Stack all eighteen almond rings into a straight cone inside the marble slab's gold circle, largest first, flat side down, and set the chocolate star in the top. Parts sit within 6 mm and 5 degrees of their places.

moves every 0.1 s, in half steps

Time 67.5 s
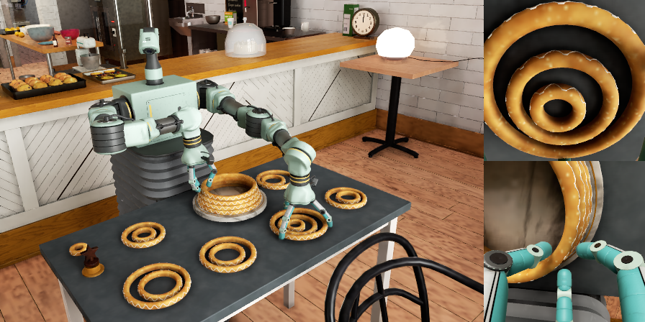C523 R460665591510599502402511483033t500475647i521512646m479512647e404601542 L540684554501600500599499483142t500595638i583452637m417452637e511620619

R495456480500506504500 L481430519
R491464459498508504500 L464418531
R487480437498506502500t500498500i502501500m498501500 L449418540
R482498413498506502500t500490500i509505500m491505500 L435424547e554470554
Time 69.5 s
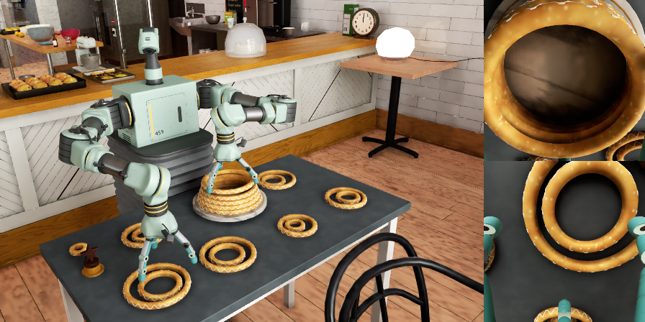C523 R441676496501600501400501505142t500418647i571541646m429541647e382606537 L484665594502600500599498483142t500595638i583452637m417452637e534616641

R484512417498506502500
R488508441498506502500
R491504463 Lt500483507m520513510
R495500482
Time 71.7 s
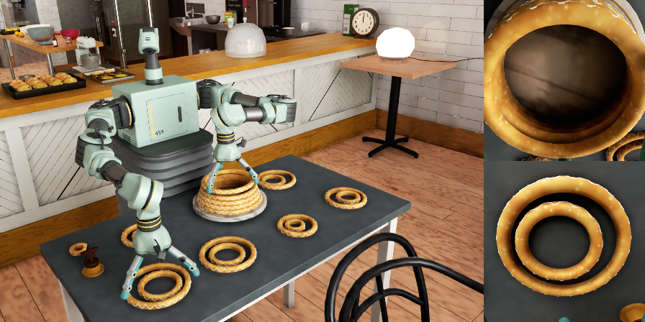C523 R439678485500600500400500508142t500393630i592553632m408553632e393610538 L484665594502600500599498483142t500595638i583452637m417452637e534616641

hold
Lt499482507i481512509m520512509
hold
Rt500505504i495497504m505497504 L500500502
R498500506 L502504502
R499508508i495497503m505497503 L502510502t500490505i488507507m511507507
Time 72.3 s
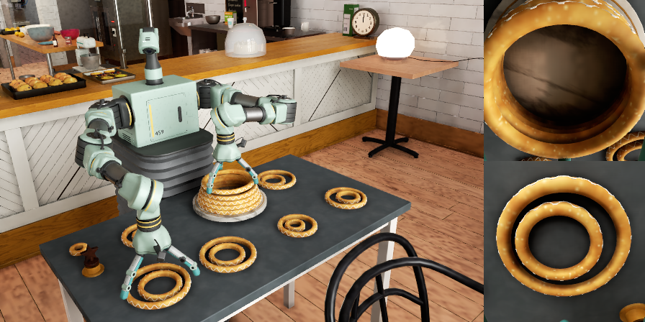C523 R439678485500600500400500508142t500395630i591553632m409553632e393610538 L484666594502600500599498483142t500594638i583452637m417452637e534616641

R499520508t500505504i496497502m504497502 L502508502t500498501i498501501m502501501
R498528506t500505505i496497503m504497503 Lt500501499i501500499m499500499
R498532504t500501501i498499501m502499501 Lt500503498i502499499m498499499
R498528504t500505503i492495505m508495505 Lt500503497i503499498m497499498
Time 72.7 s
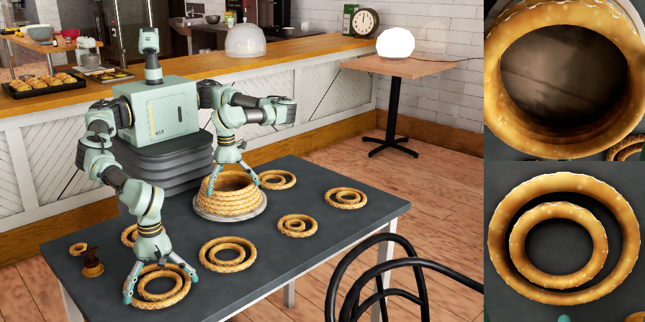C523 R439683485500600500400500508142t500400635i586550635m414550635e393613538 L484667594502600500599498483142t500597636i586451635m414451635e534617641

R498518504t500503501i498499501m502499501 Lt500507494i506497496m494497496
R498508506t500509505i491495506m509495506 Lt500507494i506496496m495497496
Rt500514507i483490508m517490508 Lt500506496m496497497
R500498506t500517508i477487510m523487510
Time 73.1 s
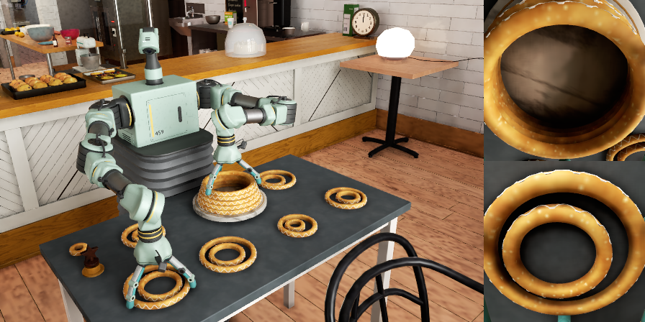C523 R439686485500600500400500508142t500407638i580546639m420546639e393615538 L484667594502600500599498483142t500605630i592447631m410448633e534617641

Rt500511505i484491507m517490507 Lm497498498
Rt500513506i480489508m520489508
Rt500514505m521489508
Ri479489508
Rm521489508
L500498502
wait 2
R498488504 L500486502
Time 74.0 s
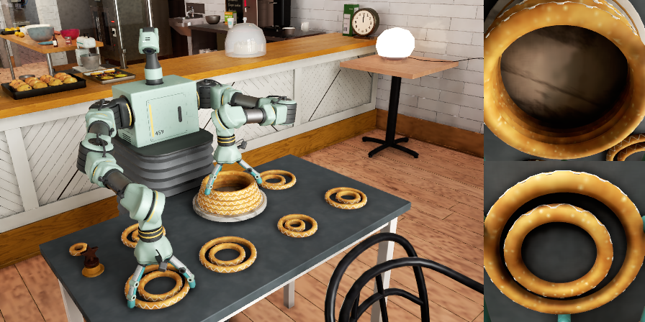C523 R439686485500600500400500508142t500409639i578545640m421545639e393615538 L484667594502600500599498483142t500606630i593446631m407446631e534617641

R498476504 L500474504498498500500
R501456512 L507458510
R506442526 L518450521500498500500
R516438549 L535454540500498500500
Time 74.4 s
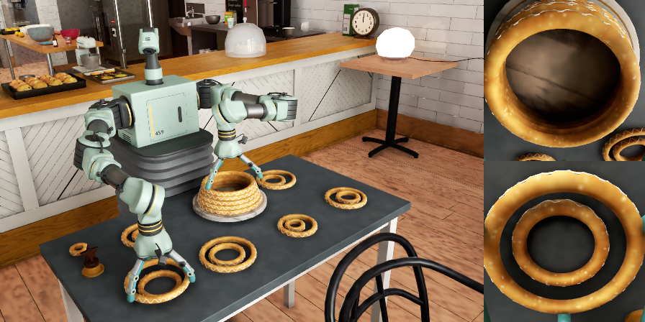C523 R439680486500600500400500508142t500409639i578545640m421545640e391610538 L486661595502600499599498484142t500606630i593446631m407446631e535613643

R527442570 L550468557500496500500t500495504i496502502m504502503
R537450594 L569482573t500487510i489506508m511506508e548498587
R544454607 L580492586500496502500t500488510i489506508m511506508e552506607
R544458615 L589498594t500490508i490506508m509505507e551508623
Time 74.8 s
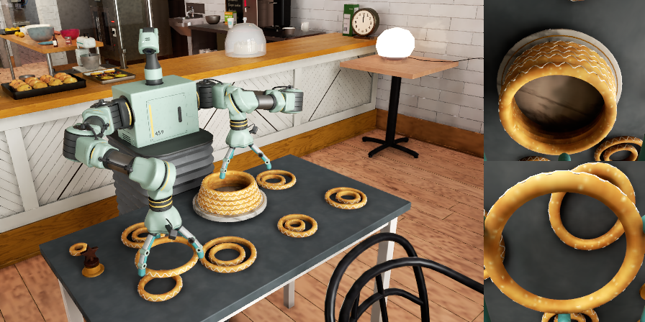C523 R445671501500600499400500508142t500409639i578545640m421545640e385603538 L497657606501600499599499486142t500595638i584451637m415451637e544611657

R545458617 L589502596t500496502i495503504m506504504
R545460617 L587508594500498500500m503502502
R545460617 L585512590500496500500t500493503i490506505m511506506
R547462617 L578522585502496500500t500500501i496503502m503502502
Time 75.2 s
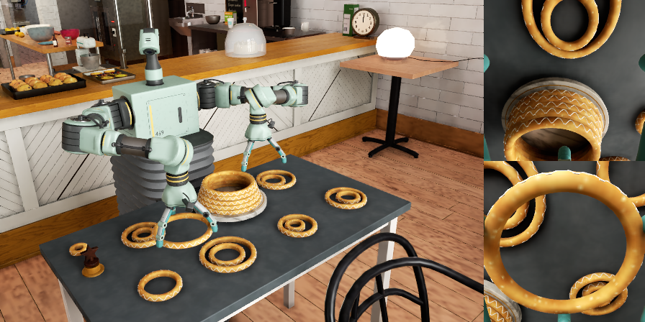C523 R454664521500600499400500508142t500409639i578545640m421545640e385598539 L513659623500600499599499488142t500589641i577455642m423455642e551612681

R545464617 L572532577502496500500t500493503i487508506m512507505
R544466615t500512505i479489508m522489508 L561542564t500502499i504498498m496498498
R544468615 L550550551500496500500
R545472617 L533558538
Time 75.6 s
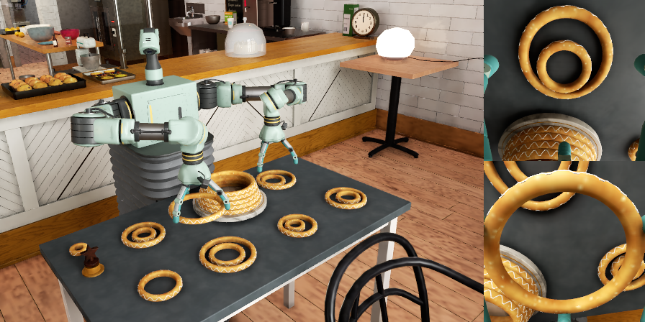C523 R463658542500600499400500508142t500409639i578545640m421545640e392594540 L525666635500600499599500490142t500588642i575457643m424457643e552616700

R545476617 L522560524500496500500
R545480619 L511550513t500501500
R547484617 L502534506
R545488619 L498516502
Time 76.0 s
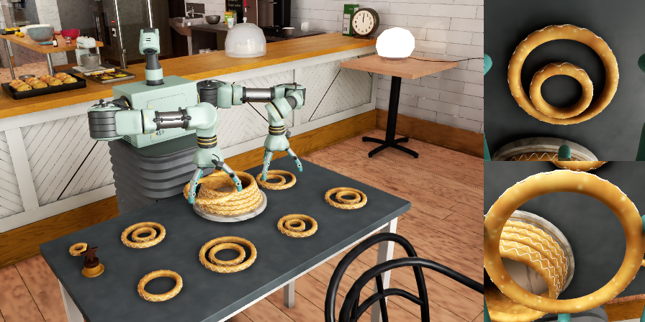C523 R472655564500600499400500508142t500409640i578545640m421545640e404592544 L529676638500600500600500492142t500591642i578455642m422455642e551620705

R545494619
R542500615
R540506609
R535514592
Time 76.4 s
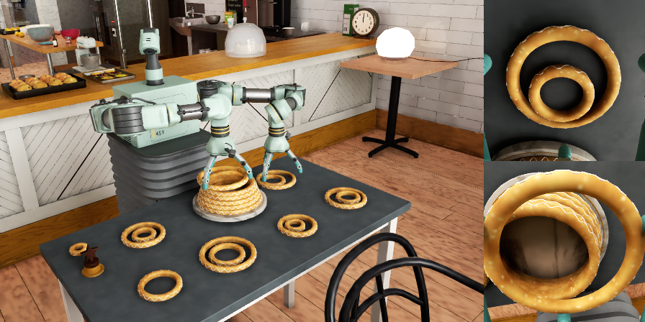C523 R480655584500600499400500508142t500408640i578545640m421545640e419592551 L529677638500600500600500492142t500590642i578455642m422455642e551621705

R525522570
R515526541i478491507
R505524520
R498514506
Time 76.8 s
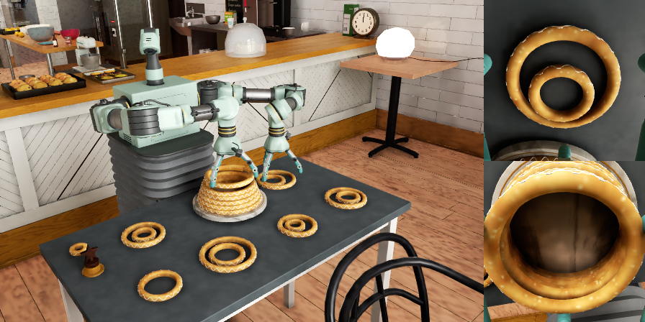C523 R485660594500600500400500508142t500409640i578545640m421545640e427595555 L529677638500600499600500492142t500590642i578455642m422455642e551621705

hold
R496498500
L498498502
hold
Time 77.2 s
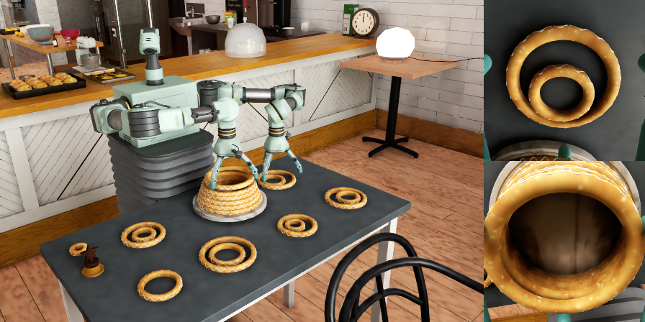C523 R484661594500600500400500508142t500409640i578545640m421545640e427596555 L529677638500600499600500492142t500590642i578455642m422455642e551621705

hold
hold
R496498498 L496498498
R496498496 L494496496
R496498496
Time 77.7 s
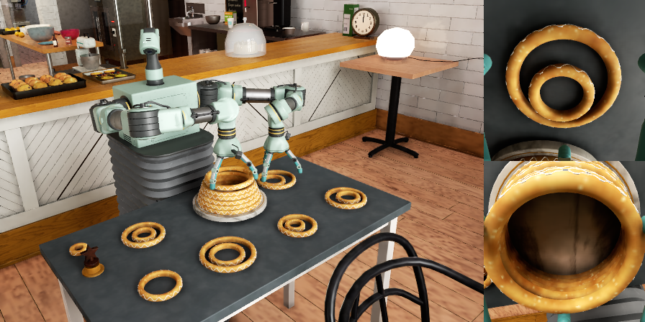C523 R484661594500600500400500508142t500409640i578545640m421545640e427596554 L528677638500600500600500492142t500590642i578455642m422455642e551621705

hold
hold
L498498500500498500500
R498502500 L498498500500494500500
R500508502500502500500t500509504i484492506m517492507 L498498500500490500500
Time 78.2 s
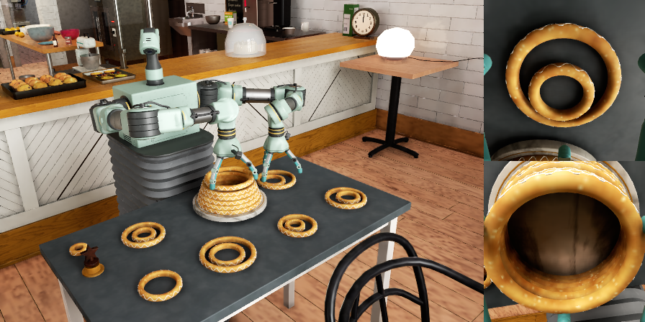C523 R484661594500600500400500508142t500409640i578545640m421545640e426596554 L528677638500600500600500493142t500590642i578455642m422455642e551621704

R500508502t500503502i495497503m506497503 L498496500500488500500
R498504500t500499499i501500499m499500499 L498496502500488500500
R496500500t500498498i502501498m498501498 L496496502500492500500
R496496500t500497497i502502498m497502498
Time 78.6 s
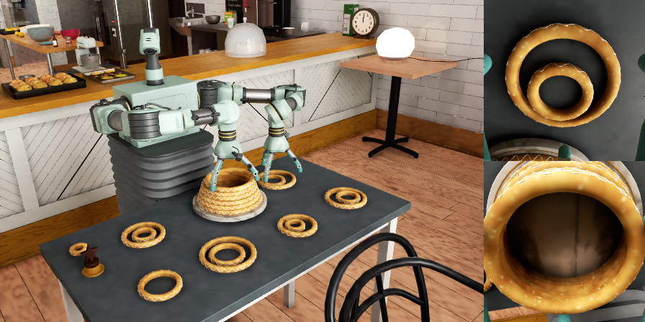C523 R485663594500600500400500509142t500406638i580546639m419546638e427597554 L528677638500600499600500500142t500590642i578455642m422455642e551621705

R496486500t500497497i503502498m497502498
R498474498 L498498500
R497460490t500497498i503502498m498502498
R498450478t500496499i504502498m497502498
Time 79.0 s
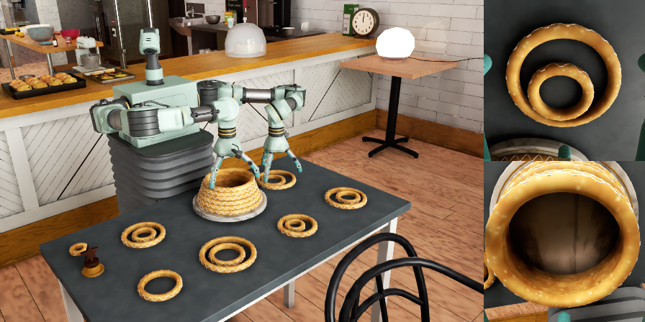C523 R485659593500600500400500509142t500403635i583548637m416548636e426595555 L528677638500600499600500500142t500590642i578455642m422455642e551622705

R497456454i504502498m497502498
R497468430t500501502i499499502m502499502
R497482404i499500501m501500501
R498490390t500505503i493496504m506497504
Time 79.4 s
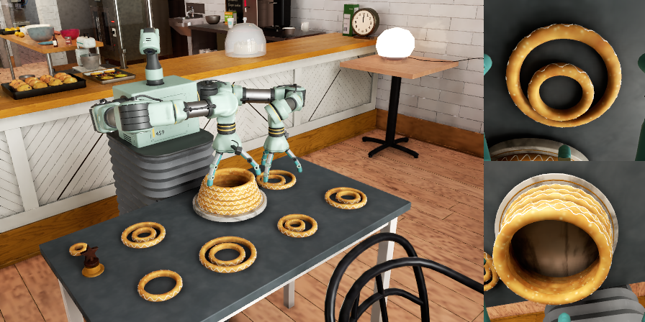C523 R485653582500600500400500509142t500402636i585549637m416549636e421591552 L528677638500600499600500500142t500590642i578455642m422455642e551622704

R498498388t500503502i498499501m501499501
R498504392t500505502i493496504m505497503
R498514394t500511505i484491508m514492507
R498522394t500500501i499500501m501500501
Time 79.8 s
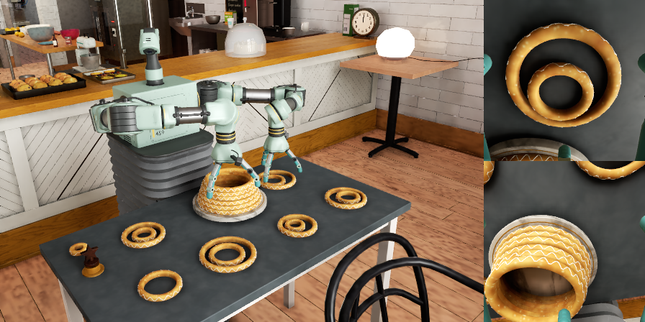C523 R485654562500600500400500509142t500409640i576544642m422545640e415591549 L528677638500600500600500500142t500590642i578455642m422455642e551622705

R498532394t500505503i493496503m507496504
R498536396t500494497i510505495m492504496
R497546398t500496498
R497552398
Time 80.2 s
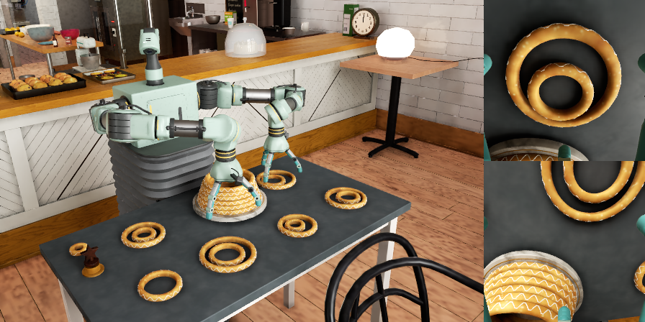C523 R485661542499600500400499509142t500407639i580546640m420546640e414596547 L528677638500600500600500500142t500590642i578455642m422455642e551622705

R497558400i503502498
R499560402
R498558416
R497548430
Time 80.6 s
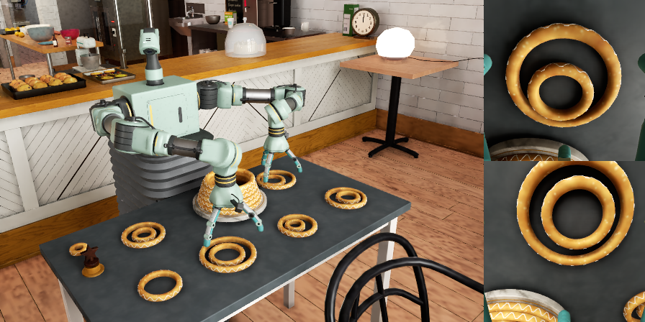C523 R485672525499600501400499509142t500405639i582547638m418547638e418605548 L528677638500600500600500500142t500590642i578455642m422455642e551622705

R497534452
R496520470
R497510486
hold
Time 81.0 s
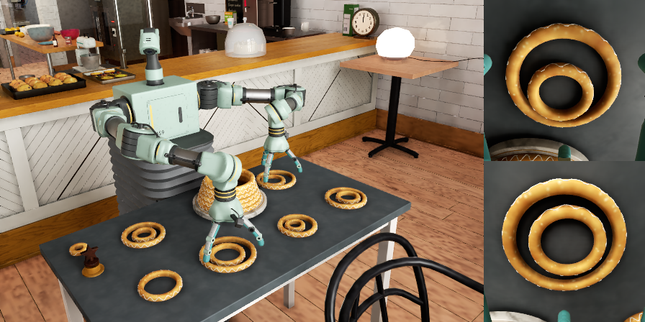C523 R484677517500600500400500509142t500405639i583547638m418547638e422609549 L528677638500600500600500500142t500590642i578455642m422455642e551622705

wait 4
R496496502
hold
hold
R496514502
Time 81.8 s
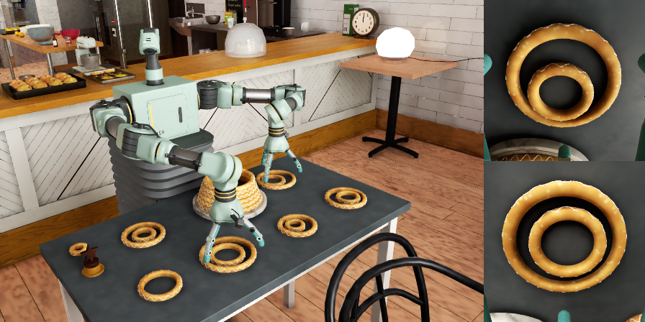C523 R485677517500600500400500509142t500405639i583547638m418547638e422609549 L528677638500600500600500500142t500590642i578455642m422455642e551622705

R496530502t500501501i499499501m501500501
R496540502t500504502i496498503m503499502
R496536502t500503502i497499502m502499502
R496524502t500504502i496498502m504498502
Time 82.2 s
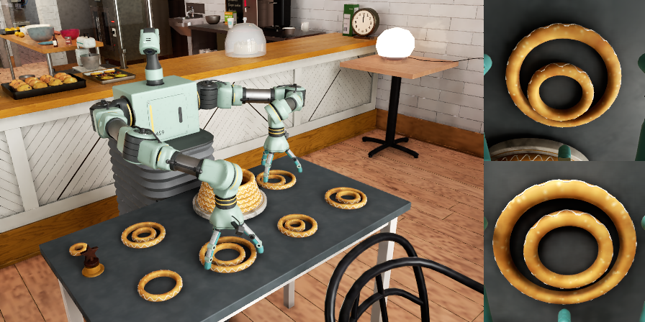C523 R485683517500600500400500509142t500408640i580546640m419547640e422613550 L528677638500600500600500500142t500590642i578455642m422455642e551622705

R496512502t500510505i487493506m512493506
Rt500501501i497498502m503498502
R496500502t500506502i490494505m510494505
Rt500513504i480489507m521489507
Rt500517505i475486508m526486508
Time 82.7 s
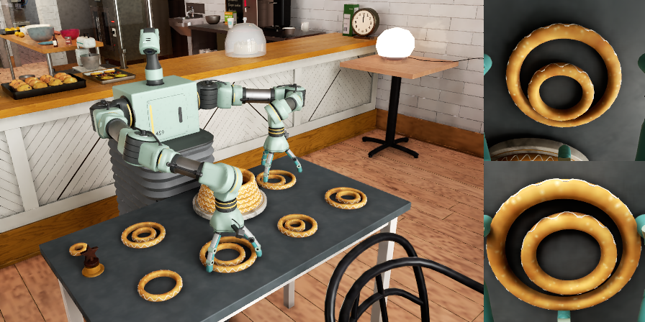C523 R485685518500600500400500509142t500414643i575543643m425543642e423614550 L528677638500600499600500500142t500590642i578455642m422455642e551622705

hold
Ri475487507
Ri476487507m523487507
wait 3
R494488502
R494474502
R495452508
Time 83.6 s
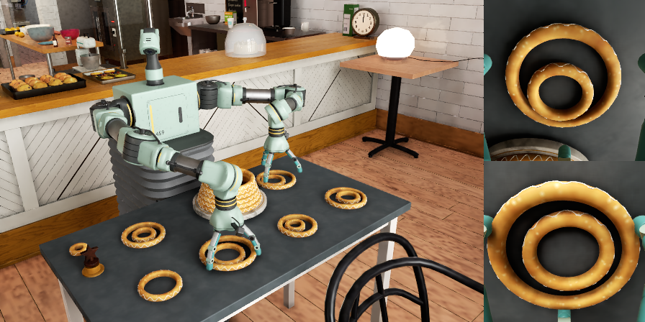C523 R485683518500600500400500509142t500414643i573542644m426543643e422613549 L528677638500600500600500500142t500590642i578455642m422455642e551622705

R495436520
R497422544
R497416568
R496416586
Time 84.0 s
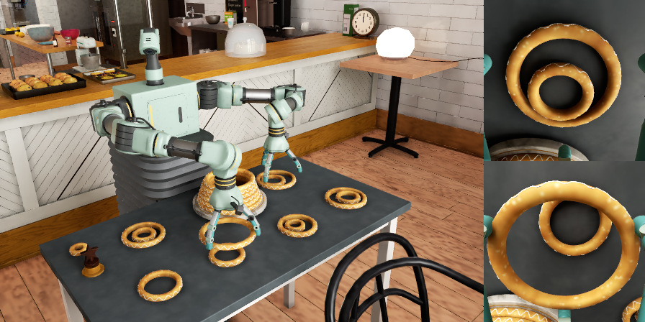C523 R485669526500600499400500509142t500414643i573542644m426543643e418604548 L528677638500600499600500500142t500590642i578455642m422455642e551621705

R495420597
R493428603
R496434605
R496444605
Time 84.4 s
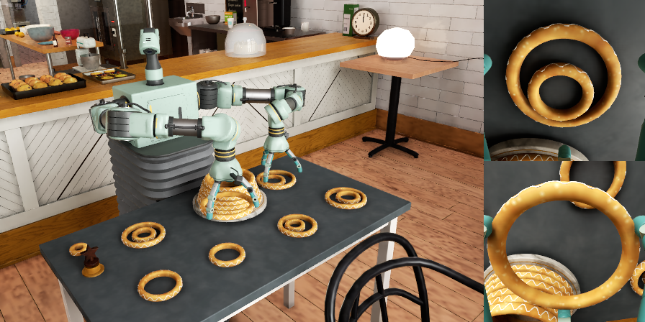C523 R485657544500600499400500509142t500414643i573542644m426543643e414594548 L528677638500600500600500500142t500590642i578455642m422455642e551622705

R495454603t500516505i478487506m522486507
R496464607
R496472613
R497480619
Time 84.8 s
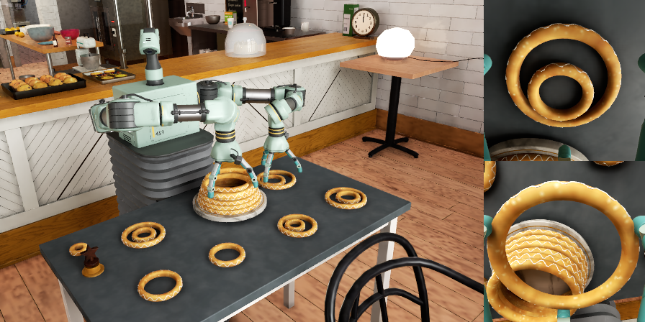C523 R485651564500600499400500509142t500414643i573542644m425542643e415588550 L528677638500600500600500500142t500590642i578455642m422455642e551622705

R497488621e531502516
R497498623
R495506619
R495514601
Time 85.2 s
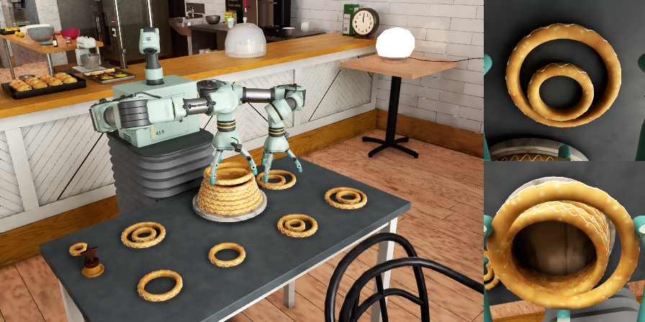C523 R485651586500600499400500509142t500414643i573542644m425542643e421589553 L528677638500600500600500500142t500590642i578455642m422455642e551621705

R496522577
R495526546
R496524524t500517505i480487506
R497516508
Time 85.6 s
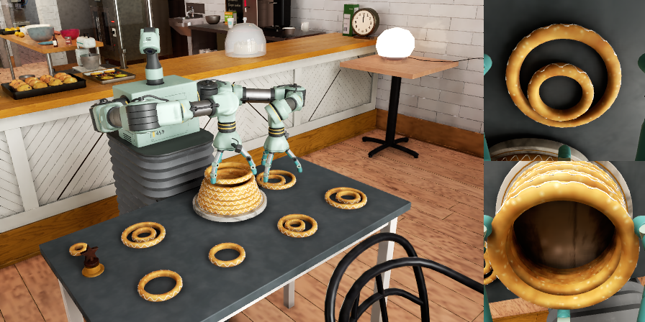C523 R484656594500600500400500509142t500414643i573542644m425542643e426592555 L528677638500600500600500500142t500590642i578455642m422455642e551621704

hold
hold
hold
R498502498i480487506m521488507 L498512500
R498506496t500512504i486491505m515491506 L498528500502498498500t500498501i499500501m501501501
